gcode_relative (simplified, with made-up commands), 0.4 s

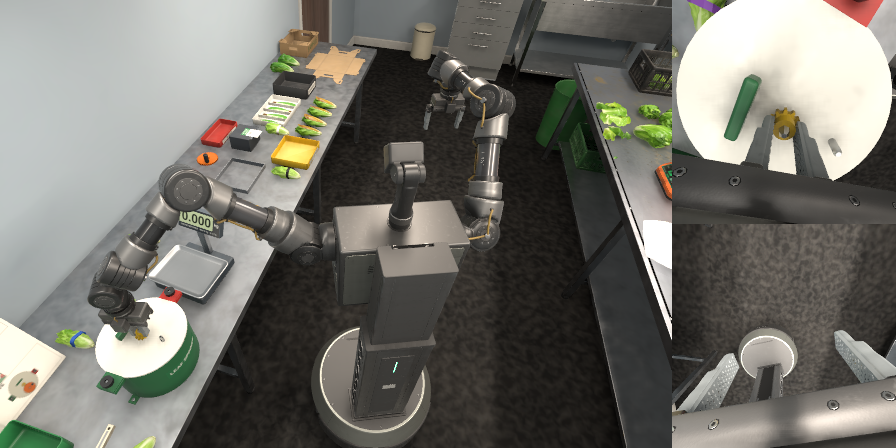R 565 -285 362, 0 0 -100, 0 -100 0, 110. L -98 735 177, 0 0 -100, -16 -99 0, 23. Base. Camera -646 267 1146, 68 -9 -73, -11 -99 2

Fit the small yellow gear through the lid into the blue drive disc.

T2 G91 G1 X-0.3 Y0.3 Z15.4 A0.1 B0.0 C-0.3 S40.0
